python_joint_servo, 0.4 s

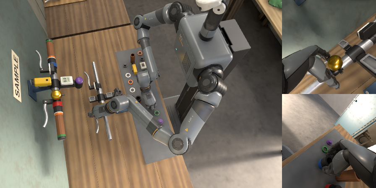R joints 34 39 -84 120 45 -46 -14, 290 65 899, 1 0 -100, -17 99 0, 34, tips 16 18 124, 25 69 125, 6 69 125, -13 41 66. L joints 46 53 -66 108 28 -59 71, 604 98 1029, 3 -8 -100, -99 11 -3, 89, tips 17 7 124, 28 -99 126, 6 -100 125, -13 -40 66. Torso joints 818. Base. Camera 521 539 2210, -13 -39 -91, -97 25 3
right.servo_j([0.600, 0.689, -1.460, 2.089, 0.788, -0.799, -0.241])
right.gripper.move(0.034)
right.move_thumb(0.016, 0.018, 0.124)
right.move_index(0.025, 0.069, 0.125)
right.move_middle(0.006, 0.069, 0.125)
right.move_ring(-0.013, 0.041, 0.066)
left.servo_j([0.804, 0.918, -1.155, 1.889, 0.490, -1.032, 1.239])
left.gripper.move(0.089)
left.move_thumb(0.017, 0.007, 0.124)
left.move_index(0.028, -0.099, 0.126)
left.move_middle(0.006, -0.100, 0.125)
left.move_ring(-0.013, -0.040, 0.066)
torso.move(0.818)
base.move(0.000, 0.000, 0.000)

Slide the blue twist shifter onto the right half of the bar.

right.gripper.move(0.015)
right.move_thumb(0.018, 0.036, 0.121)
right.move_index(0.025, 0.061, 0.123)
right.move_middle(0.006, 0.060, 0.122)
right.move_ring(-0.013, 0.041, 0.063)
left.gripper.move(0.090)
left.move_thumb(0.017, 0.006, 0.124)
left.move_index(0.029, -0.103, 0.123)
